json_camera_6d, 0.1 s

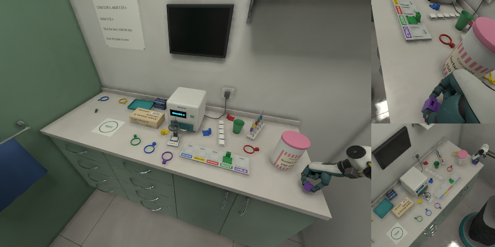R 524 260 626, -12 90 41, -43 -42 79, 10, tips 15 30 124, 16 64 125, 7 45 63, -10 43 56, -22 42 51. Base. Camera 669, 0 -77 -64
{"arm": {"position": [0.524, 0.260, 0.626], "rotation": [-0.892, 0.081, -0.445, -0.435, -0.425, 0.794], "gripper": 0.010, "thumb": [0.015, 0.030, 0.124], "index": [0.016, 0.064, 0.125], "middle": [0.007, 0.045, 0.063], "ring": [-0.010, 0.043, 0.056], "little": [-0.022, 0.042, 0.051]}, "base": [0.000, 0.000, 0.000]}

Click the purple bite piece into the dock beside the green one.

{"arm": {"position": [0.504, 0.263, 0.620], "rotation": [-0.961, -0.075, -0.267, -0.232, -0.313, 0.921], "gripper": 0.000, "thumb": [0.016, 0.041, 0.121], "index": [0.017, 0.053, 0.122], "middle": [0.007, 0.045, 0.063], "ring": [-0.010, 0.043, 0.056], "little": [-0.021, 0.041, 0.051]}, "base": [0.000, 0.000, 0.000]}
